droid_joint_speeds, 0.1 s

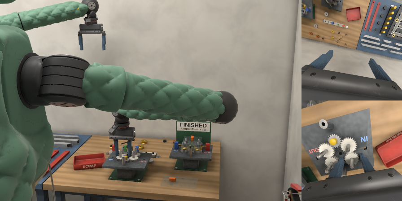R joints 64 55 -87 119 68 -81 66, 628 -234 87, 0 0 -100, 1 100 0, 48. L joints 102 18 -85 73 -82 101 -124, 900 -17 539, 0 0 -100, 0 100 0, 110. Torso joints 837. Base. Camera -766 -657 718, 95 19 -26, 19 -98 -3

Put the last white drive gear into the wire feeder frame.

[0.02, 0.00, 0.01, 0.01, 0.02, -0.02, 0.00, 0.55, 0.00, 0.00, 0.00, 0.00, 0.00, 0.00, 0.00, 0.00, 0.001, 0.000, 0.000, 0.00]
